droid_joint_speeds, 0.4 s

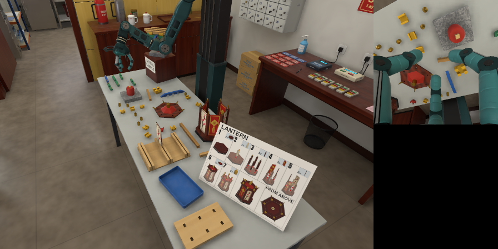R joints 25 19 104 36 -100 132, 481 -113 268, 0 2 -100, -79 -61 -2, 46, tips 0 -32 152, 27 15 152, -27 16 152. Torso joints 842. Base. Camera 778 1277 896, -38 -68 -62, -88 47 2

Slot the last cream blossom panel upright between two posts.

[-0.05, -0.04, 0.07, -0.01, 0.00, 0.03, 0.68, 0.000, 0.000, 0.000, 0.000, 0.000, 0.000, 0.000, 0.000, 0.000, 0.000, -0.001, 0.000, 0.002]
